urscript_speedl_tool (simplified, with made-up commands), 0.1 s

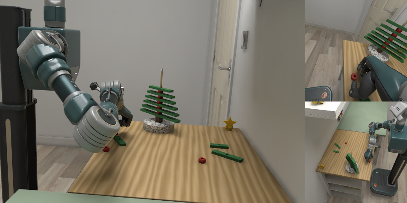R -137 385 1224, -22 96 14, 55 0 83, 22, tips 17 21 107, 17 73 108, 6 43 74, -10 40 66, -21 39 60. Base. Camera 409, 1 21 98, 100 -5 0

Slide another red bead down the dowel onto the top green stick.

speedl(in_tool([-0.020, 0.013, 0.062, 0.00, 0.00, 0.00]), a=5)
rq_move(198)
set_thumb([0.000, 0.000, 0.000])
set_index([0.000, 0.000, 0.000])
set_middle([0.000, 0.000, 0.000])
set_ring([0.000, 0.000, 0.000])
set_little([0.000, 0.000, 0.000])
set_base([0.000, 0.000, 0.00])
